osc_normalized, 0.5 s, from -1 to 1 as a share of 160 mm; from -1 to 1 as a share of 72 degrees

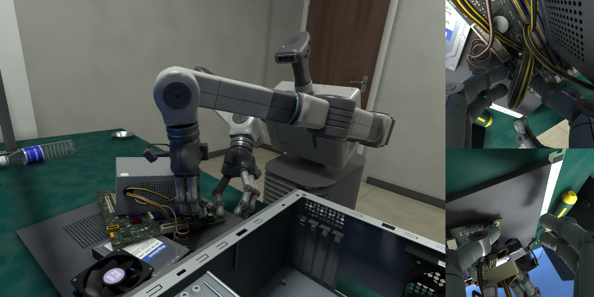R 754 180 46, 56 41 -71, -14 90 41, 44, tips 0 -31 145, 12 30 147, -12 30 146. L 830 144 79, -18 -1 -98, -72 -68 13, 26, tips 0 22 146, 12 -21 147, -12 -21 147. Camera 1114 528 355, -65 -70 -31, -74 67 5

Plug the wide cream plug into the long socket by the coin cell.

[0.000, 0.000, 0.000, 0.000, 0.000, 0.000, 0.24, 0.000, 0.000, 0.000, 0.000, 0.000, 0.000, 0.000, 0.000, 0.000, 0.024, 0.023, -0.012, -0.011, -0.012, -0.016, 0.58, 0.000, 0.000, 0.000, 0.000, 0.000, 0.000, 0.000, 0.000, 0.000]
